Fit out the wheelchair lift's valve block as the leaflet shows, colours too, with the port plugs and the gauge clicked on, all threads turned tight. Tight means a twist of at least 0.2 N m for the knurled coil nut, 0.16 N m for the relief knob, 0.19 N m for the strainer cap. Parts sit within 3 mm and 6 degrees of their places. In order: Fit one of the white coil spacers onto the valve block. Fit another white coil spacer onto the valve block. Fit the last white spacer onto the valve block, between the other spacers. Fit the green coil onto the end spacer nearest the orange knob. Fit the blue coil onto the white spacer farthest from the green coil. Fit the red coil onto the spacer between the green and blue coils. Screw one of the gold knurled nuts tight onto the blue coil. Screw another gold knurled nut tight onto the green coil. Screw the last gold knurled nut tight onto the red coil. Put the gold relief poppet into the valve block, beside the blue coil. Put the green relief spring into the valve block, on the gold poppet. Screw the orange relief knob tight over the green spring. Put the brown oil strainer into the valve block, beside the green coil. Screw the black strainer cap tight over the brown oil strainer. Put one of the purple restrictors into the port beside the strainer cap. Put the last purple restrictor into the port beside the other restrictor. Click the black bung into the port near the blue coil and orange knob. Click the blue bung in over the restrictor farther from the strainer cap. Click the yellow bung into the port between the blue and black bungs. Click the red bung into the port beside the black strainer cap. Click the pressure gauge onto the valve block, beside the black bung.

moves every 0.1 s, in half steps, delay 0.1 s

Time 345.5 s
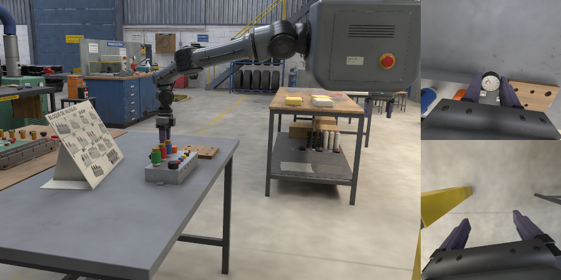C513 R701573687500600500400500504094e741479631 L452602657500600501519500598038e483509596

L544446471499412498500
L554464464499408498500
L558474463499410498500
L560482459499408498500e493430466
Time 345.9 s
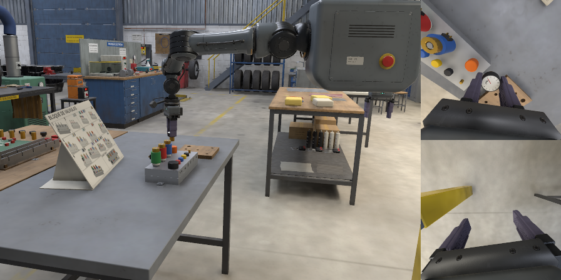C513 R701573687500600500400500504094e741479631 L462591651500600500455500589038e478495586

L562486458500406500500e499440470
L564494457500406500500
L561504457499410498500
L548514469501428497500
